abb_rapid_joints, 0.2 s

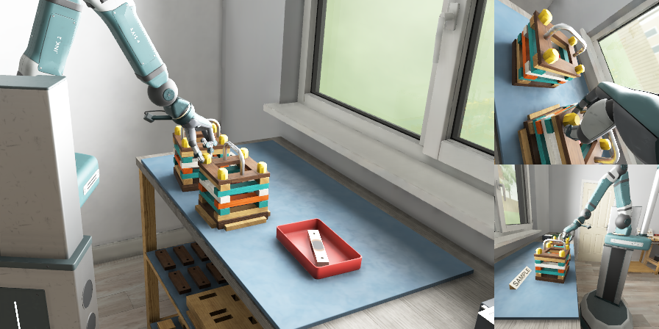R joints 53 12 140 -13 -27, 316 -346 174, -15 -26 -96, 84 -54 1, 12, tips 15 27 124, 17 64 124, 6 43 72. Torso joints 663. Base. Camera -1036 -507 714, 92 3 -38, 4 -100 3
MoveAbsJ [53.4,11.6,140.2,-12.8,-26.6], vmax, fine, tool0;
g_MoveTo 11.6;
Set_thumb [14.6,27.3,123.7];
Set_index [16.5,64.4,124.4];
Set_middle [6.1,43.5,72.2];
Set_torso [662.7];
Set_base [0.0,0.0,0.0];

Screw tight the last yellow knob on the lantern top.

MoveAbsJ [55.9,11.9,138.4,-8.0,-0.7], vmax, fine, tool0;
g_MoveTo 0.0;
Set_thumb [16.6,44.3,119.7];
Set_index [17.5,50.4,120.4];
Set_middle [6.1,43.5,69.2];
